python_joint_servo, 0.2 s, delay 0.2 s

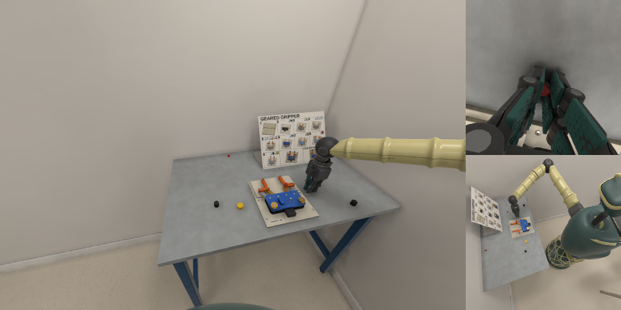R joints 126 57 43 111 103 69 120, 681 -354 20, 0 0 -100, -97 -25 0, 10. Torso joints 560. Base. Camera 139 2 576, 82 3 -57, 4 -100 0
arm.servo_j([2.202, 0.991, 0.745, 1.945, 1.794, 1.200, 2.086])
arm.gripper.move(0.010)
torso.move(0.560)
base.move(0.000, 0.000, 0.000)

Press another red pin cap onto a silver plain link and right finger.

arm.servo_j([2.228, 0.984, 0.755, 1.947, 1.818, 1.226, 2.089])
arm.gripper.move(0.000)
